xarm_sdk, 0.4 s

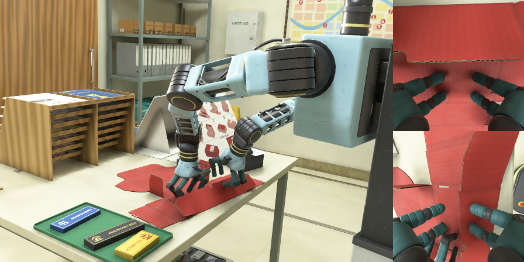R 461 -68 38, 42 1 -91, -91 0 -42, 36, tips 19 -28 112, 19 25 110, -19 25 109, -19 -28 112. L 503 58 -1, 1 0 -100, 0 100 0, 40, tips 19 28 112, 19 -28 112, -19 -28 112, -19 28 112. Base. Camera -336 911 516, 67 -70 -23, -72 -70 5
right.set_servo_cartesian([461.1, -67.6, 37.5, -155.4, 0.3, -89.7])
right.set_gripper_position(277)
right.move_thumb(18.6, -27.5, 111.8)
right.move_index(18.6, 25.1, 109.9)
right.move_middle(-18.6, 25.1, 109.3)
right.move_ring(-18.6, -27.6, 111.9)
left.set_servo_cartesian([503.5, 58.4, -0.9, 180.0, 0.3, -179.7])
left.set_gripper_position(303)
left.move_thumb(18.6, 28.0, 112.2)
left.move_index(18.6, -28.0, 112.2)
left.move_middle(-18.6, -28.1, 112.3)
left.move_ring(-18.6, 28.1, 112.3)
base.move(0.0, 0.0, 0.0)

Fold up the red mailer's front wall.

right.set_servo_cartesian([437.0, -62.3, 51.2, -155.8, -0.1, -90.1])
right.set_gripper_position(299)
right.move_thumb(18.6, -27.7, 111.7)
right.move_index(18.6, 29.0, 112.7)
right.move_middle(-18.6, 26.9, 111.0)
right.move_ring(-18.6, -27.7, 112.0)
left.set_servo_cartesian([501.6, 59.0, -12.7, 180.0, 0.1, -180.1])
left.set_gripper_position(361)
left.move_thumb(18.6, 33.2, 114.7)
left.move_index(18.6, -35.4, 115.6)
left.move_middle(-18.6, -32.2, 113.4)
left.move_ring(-18.6, 29.8, 113.0)
base.move(-0.1, 0.2, 0.0)
